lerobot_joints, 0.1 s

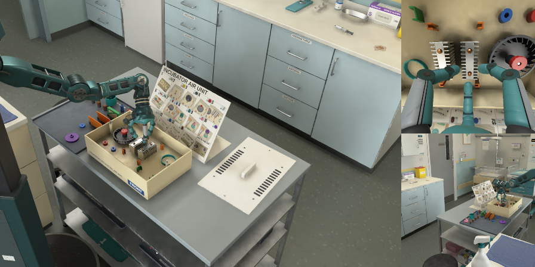R joints 56 49 39 -43 -99 -82, 296 -468 107, -9 3 -100, 92 38 -7, 39, tips 0 -27 151, 27 16 152, -22 13 151. Torso joints 802. Base. Camera -1070 -787 1308, 76 4 -65, 9 -100 4
{"j1.pos": 56.0, "j2.pos": 48.8, "j3.pos": 39.0, "j4.pos": -43.0, "j5.pos": -99.0, "j6.pos": -82.1, "grip.pos": 27, "thumb_x.pos": 0.0, "thumb_y.pos": -27.4, "thumb_z.pos": 151.3, "index_x.pos": 27.1, "index_y.pos": 15.7, "index_z.pos": 151.6, "middle_x.pos": -22.0, "middle_y.pos": 12.7, "middle_z.pos": 150.9, "t1.pos": 801.5, "forward.pos": 0.0, "left.pos": 0.0, "turn_left.pos": 0.0}

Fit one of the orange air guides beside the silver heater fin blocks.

{"j1.pos": 56.0, "j2.pos": 48.7, "j3.pos": 39.0, "j4.pos": -43.0, "j5.pos": -99.0, "j6.pos": -82.1, "grip.pos": 28, "thumb_x.pos": 0.0, "thumb_y.pos": -28.7, "thumb_z.pos": 152.1, "index_x.pos": 26.1, "index_y.pos": 14.7, "index_z.pos": 152.6, "middle_x.pos": -25.2, "middle_y.pos": 14.3, "middle_z.pos": 151.7, "t1.pos": 801.5, "forward.pos": -0.1, "left.pos": 0.0, "turn_left.pos": 0.0}
